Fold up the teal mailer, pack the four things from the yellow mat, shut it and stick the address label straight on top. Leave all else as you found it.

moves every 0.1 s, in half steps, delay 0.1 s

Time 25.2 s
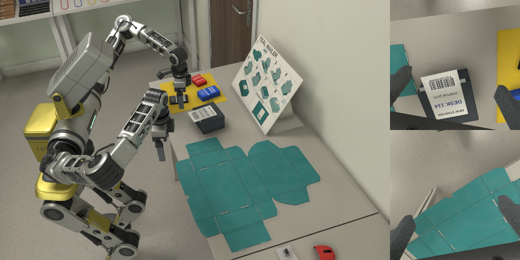C542 R460737487500600500504500600110e428694424 L472758583500600500504500600110e415689625

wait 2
L502500500498502498500
L504498499497502495500
L509496497495504493500e494496501
L513494496495506491500e490492500
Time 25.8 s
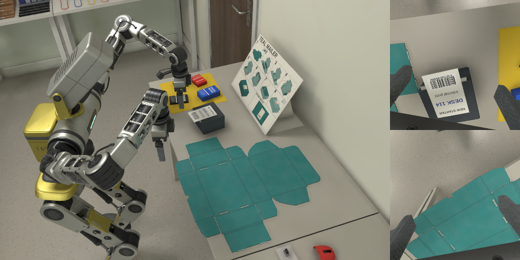C542 R460737488500600500504500600110e428694424 L473758583502600498505502600110e414689626

L515494496494508487500e487494504
L517492495491510482500e482496509
L519488493489512480500e480496511
L523486494490514478500e478496510
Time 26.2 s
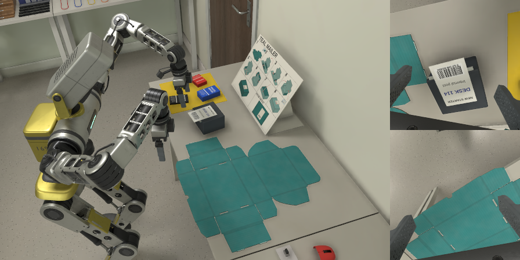C542 R460737488500600500504500600110e428694424 L477756582515598491514507599110e411688627

L526482492488516474500e474496510
L526476490487518471500e472496511
L528472489487518467500e469498513
L530466489488518463500e467500513
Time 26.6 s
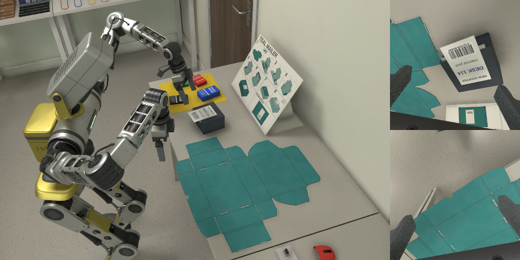C542 R460737487500600500504500600110e428694424 L482752580531593481527511596110e406687629

L528460489489520459500e465500514
L529452487489522456500e463502516
L527444486490522452500e463506516
L525436486490522450500e461508516
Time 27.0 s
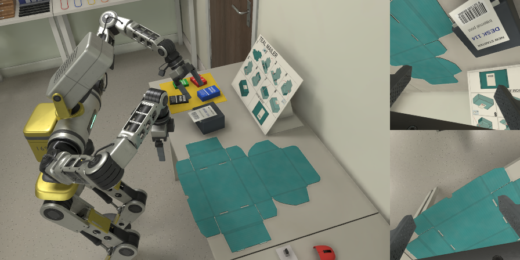C542 R460737488500600500504500600110e428694424 L488742577554577467545507589110e399687632

L519428485489522445500e460510517
L513420486490520439500e458514517
L506412489493516436500e461516516
L501410494495514434500e463520516
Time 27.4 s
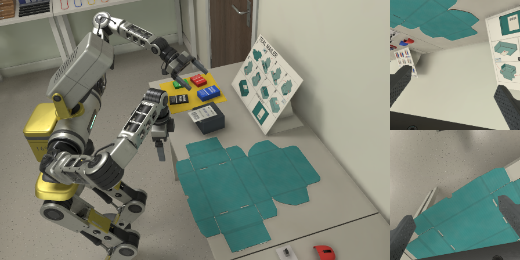C542 R460737488500600500504500600110e428694424 L492723574577541451558487580110e388690637

L499412506502512429500
L498424524513508425500
L494436537523506427500e476542522
L492446543526502429500e481556525
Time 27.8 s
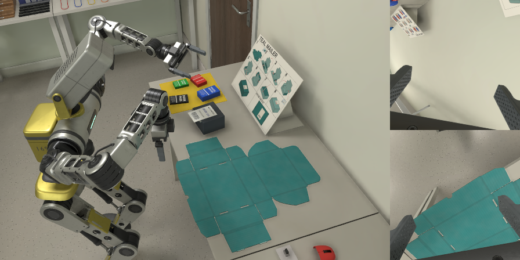C542 R460737487500600500504500600110e428694424 L491706578584501446547450573110e381698641

L487456538528502432500e488564524
L485468528530502434500e494570523
L485478518532502434500e506580521
L489486506533500437500e517584517
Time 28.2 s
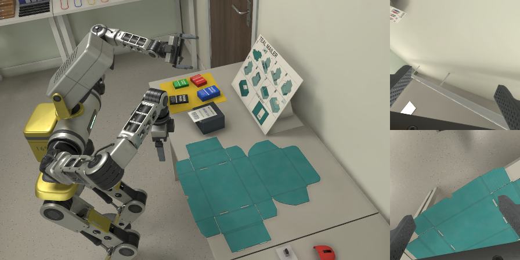C542 R460737487500600500504500600110e428694424 L488699584578475442519422560110e379708645

L492494490535498439500e531582511
L495502473537500437500
L496508453539502438500
L495516436541502440500e563558491
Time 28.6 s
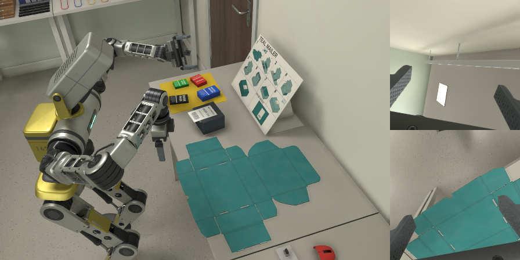C542 R460737488500600500504500600110e428694424 L486699579558457431472410532110e389730647

L492516419541504438500e568542483
L490520403543508437500e577534477
L490528395545510437500e580526471
L485532388548512435500e579516467
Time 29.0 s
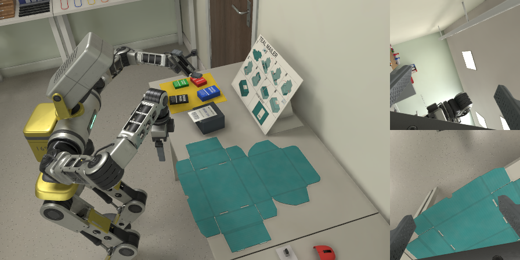C542 R460737488500600500504500600110e428694424 L485703559533460414432427508110e405738642

L475536386548514431500e577498465
L460544394552520422500e567486467
L440554412554526410500e554472471
L432566435555530406500e536462482
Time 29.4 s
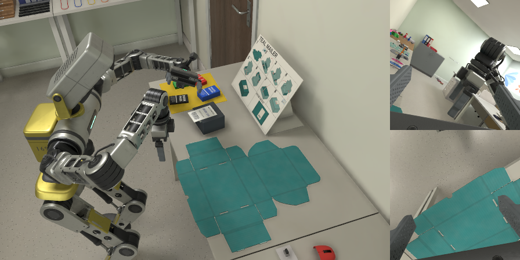C542 R460737488500600500504500600110e428693424 L476713536502486401403478501110e420736635

L434576458555534408500e529460483
L447580477552540412500e527458484
L462582495551542419500e523450482
L476582512549542425500e519454483
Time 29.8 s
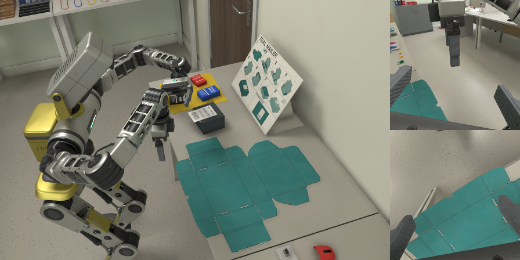C542 R460737487500600500504500600110e428694424 L464730530480532408413537532110e425727631

L487574526548542431500e515456484
L499566538547540439500e511456486
L508556548548540447500e509456485
L513544553546538455500e507456485
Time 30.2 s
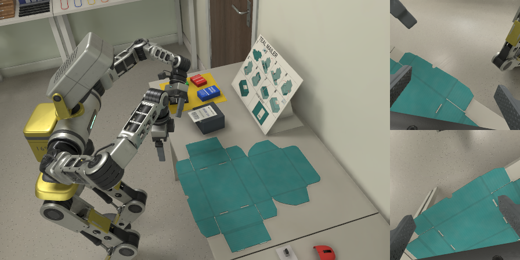C542 R460737487500600500504500600110e428694424 L463745538479572434452551571110e428717628

L517534556543534461500e504460487
L520526558540530466500e500464490
L521518556537528472500e500468490
L521508552535524476500e500472490
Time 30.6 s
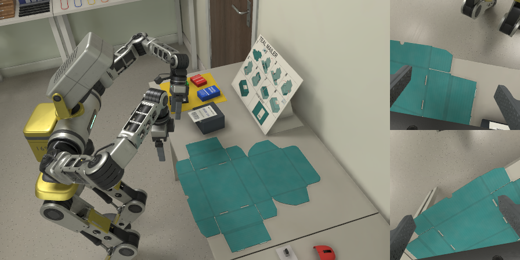C542 R460737488500600500504500600110e428694424 L467751550488592464484534592110e428709626

L518502548532520481500e500474490
L517500542527518484500e497478493
L514498535522514488500e497482495
L511496528518510491500e499486496
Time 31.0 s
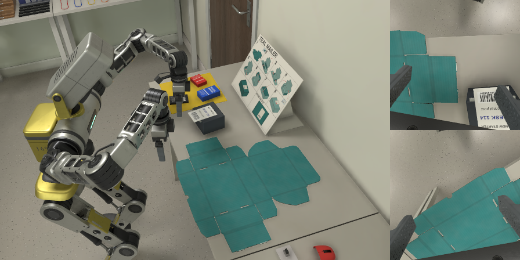C542 R460737487500600500504500600110e428694424 L471751560497599485500515599110e428704624

L509498520513508494500e499490496
L504498511507504497500
L501498506
hold
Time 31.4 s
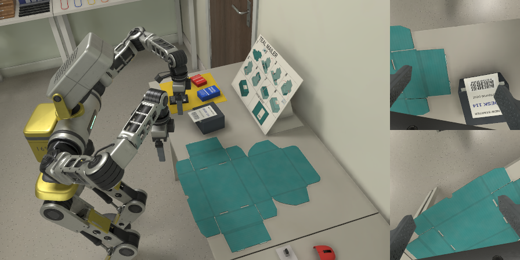C542 R460737487500600500504500600110e428694424 L472751563499600491504509599110e427703624

hold
hold
R500502500 L500504498
R500514500e500512500 L500514498e502512498
R500530500e500530500 L500530500e500528498
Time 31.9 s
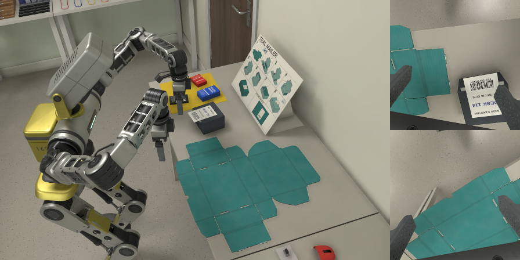C542 R460738488500600500504500600110e428695424 L472752563499600491504509599110e427704624

R500544500e500544500 L500544500e500542500
R500548500e500546498 L500548500e500546500
R500548500e500544498 L500548500e502546500
R500540500e500540500 L500540500e500540500
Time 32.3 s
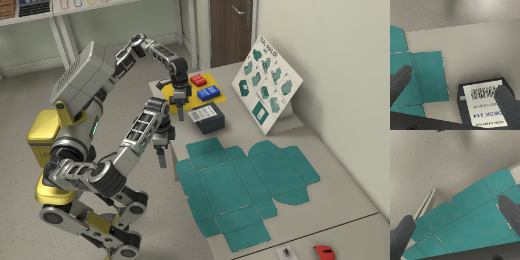C542 R460749488500600500504500600110e429705424 L472762563499600491504509599110e428714624

R500526500e500532502 L500526500e500530498
Le500514498
hold
hold
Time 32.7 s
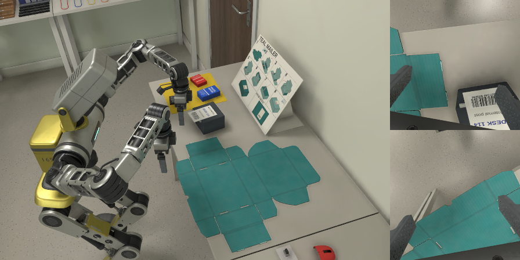C542 R460752488500600500504500600110e428709424 L472765563499600491504509599110e427718624

hold
hold
B501500498
B503500490
B506500478
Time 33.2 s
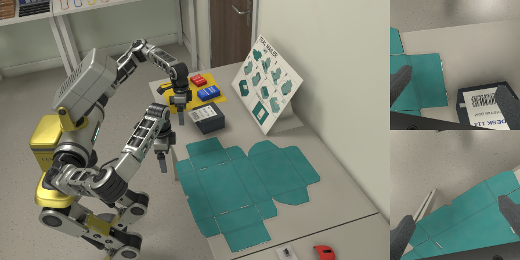C542 R460752487500600500505500600110e428709423 L473765562499600491504509599110e429718623

R500500498 B510500464
B514499452
L500500498 B518499442
R500502498 L501500496 B520499435
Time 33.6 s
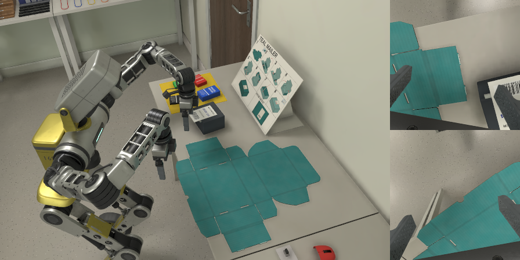C542 R461752475500600500517500599110e420709414 L482765548498600491516509598110e449718612

B521499430
L500500500500502498500 B521498427
L500500500 B521498426
L500500500500500500500 B521499428
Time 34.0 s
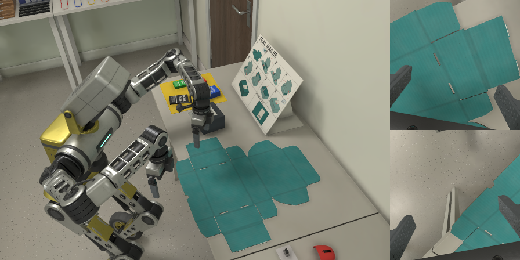C542 R459752454500600500538500593110e405709403 L495765520497600492538509592110e477718590

B520499432
R500498500 B518499440
B515499449
B512499460
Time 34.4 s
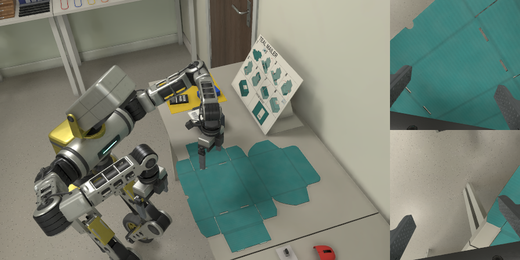C542 R452752435500600500555500583110e391709396 L502765493495600493555509583110e496718566

R500500502 B508500472
L500500502 B504500485
R502500502 B502500499
B504500513
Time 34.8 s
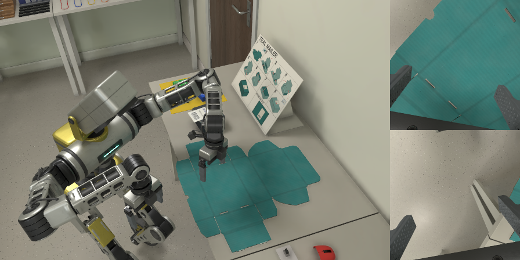C542 R449752429500600500561500579110e387709395 L502765483494600493561509579110e501718559

B508500527
L502500502500498500500 B513501541
R502500502 L502500502 B517501552
B520501561
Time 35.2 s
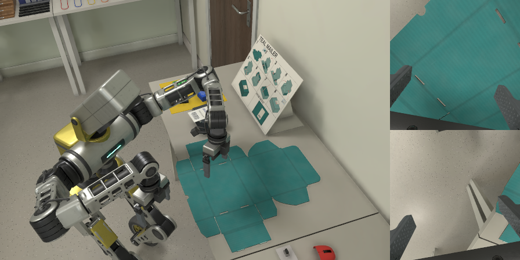C542 R460752433500600500553500585110e404709393 L508765492496600492553509585110e498718569

B522501568
R502500500 L500500502 B523501572
B523502573
B523502571
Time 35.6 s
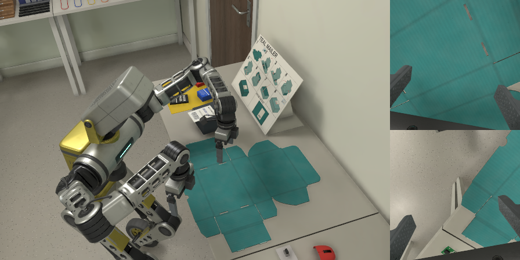C542 R483752444500600500535500594110e438709394 L517765513497600492534509594110e491718587

B521501566
B518501559
B515501549
R498500500 L500500500 B512501537
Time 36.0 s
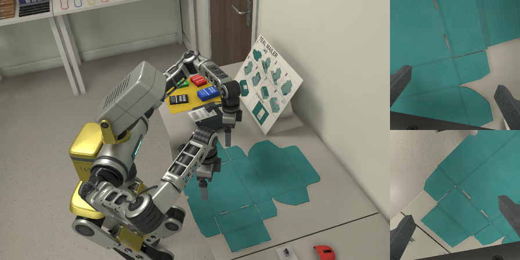C542 R501752459500600500516500599110e465709401 L521765533499600491515509598110e483718600

L500500498 B508500524
R498500498 B503500511
R498500498 L501500496
L500500498
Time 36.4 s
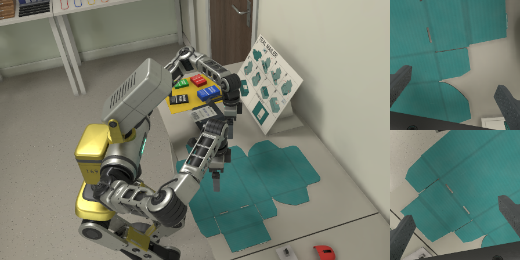C542 R506752465500600500509500600110e471709403 L522765539499600491509509599110e480718602

hold
hold
R522524477502500500485 L461516501500500500480
R546548455504500499470 L424532505500500500460
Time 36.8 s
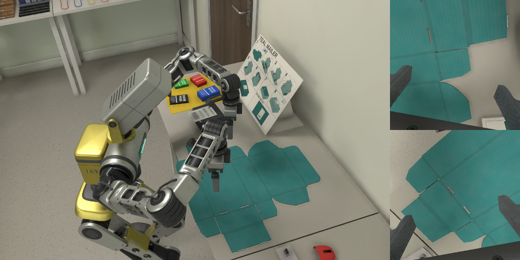C542 R507752464500600500509500600110e471710401 L521766539499600491509509599110e479718604

R556560445506500499500 L410536507
R554558446506498499485 L410536505500500500474
R554558446504498499500 L410538505e466514533
R554558446504500499485 L416534506e467510529
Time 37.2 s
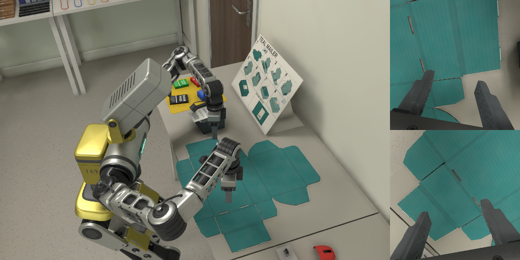C542 R518765452500600505509495600065e471720396 L501774540500600491509509599050e472722612

R554560446506500499500 L448520505
R551556450 L484508501
R532534469502500498500
R510510490 L500500500
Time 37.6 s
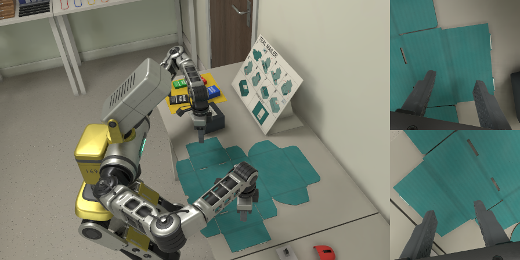C542 R530777441500600508509492599050e472727394 L492778541500600491509509599050e469723614

hold
R500500502500500500500
R500506502 L500504500
R502530500 L500530498
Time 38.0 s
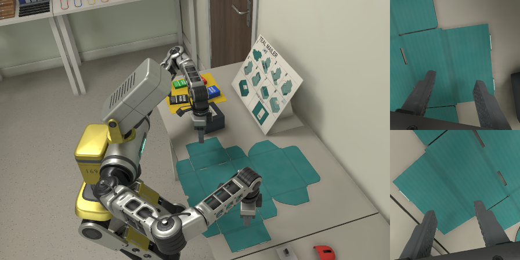C542 R530778441501600509509491599050e472727393 L492778541499600491509509599050e469724614

R505556497e502514498 L503558496500498500500
R505570495e504522499 L503570494
R503568496e506528499 L503568496
R502554498 L502554498
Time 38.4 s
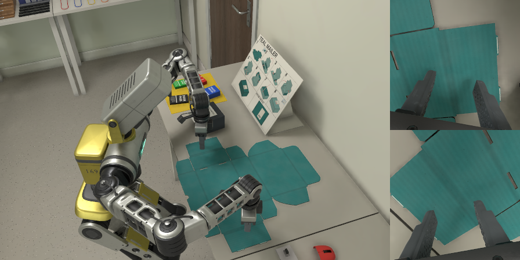C542 R531790441501600509509491599050e473732393 L493790540499600491508509599050e472728613

R502536500 L500536498
R500518500 L500518500
hold
hold
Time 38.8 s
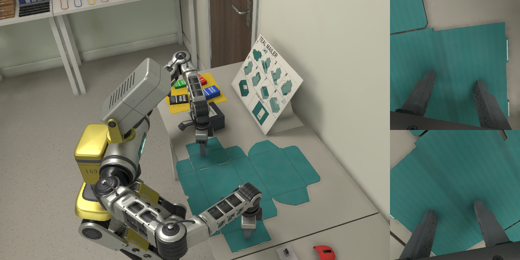C542 R531796440501600508508492599050e473733393 L493796540500600492508508599050e473729613

R487510494 L535512506
R474512487 L571512512
R466514486 L593514512
R464514488 L598514511e521500483
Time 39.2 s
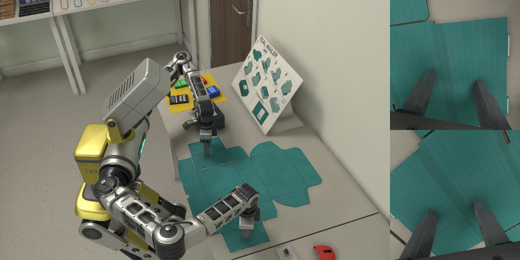C542 R528795439502600508508492599050e470733390 L502796542499600493508507599050e476730611

R463514490 L598514507e526502478
R463514494 L599514505e531504471
R462514497 L597514501e534504467
R463514502 L592514498
